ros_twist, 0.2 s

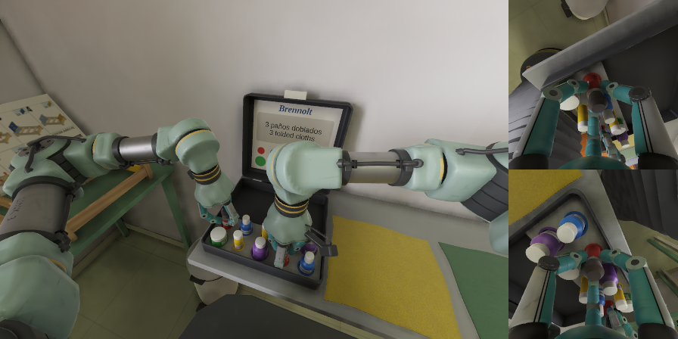R 364 55 61, 0 0 -100, -51 86 0, 22, tips 0 -18 146, 17 10 147, -16 9 147. L 408 223 62, 11 -13 -99, 99 12 9, 22, tips 0 20 146, 15 -8 147, -17 -9 146. Base. Head 20 36. Camera 108 32 476, 76 28 -59, 34 -94 0

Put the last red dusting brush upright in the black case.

right_twist: {linear: {x: -0.001, y: 0.003, z: -0.022}, angular: {x: 0.00, y: 0.00, z: 0.00}}
right_gripper: {position: 0.006}
right_thumb: {thumb_x: 0.000, thumb_y: 0.000, thumb_z: 0.000}
right_index: {index_x: 0.000, index_y: 0.000, index_z: 0.000}
right_middle: {middle_x: 0.000, middle_y: 0.000, middle_z: 0.000}
left_twist: {linear: {x: 0.001, y: -0.002, z: -0.022}, angular: {x: 0.00, y: 0.00, z: 0.00}}
left_gripper: {position: 0.007}
left_thumb: {thumb_x: 0.000, thumb_y: 0.000, thumb_z: 0.000}
left_index: {index_x: 0.000, index_y: 0.000, index_z: 0.000}
left_middle: {middle_x: 0.000, middle_y: 0.000, middle_z: 0.000}
cmd_vel: {linear: {x: 0.000, y: 0.000}, angular: {z: 0.00}}
head: {pan: 0.00, tilt: 0.00}
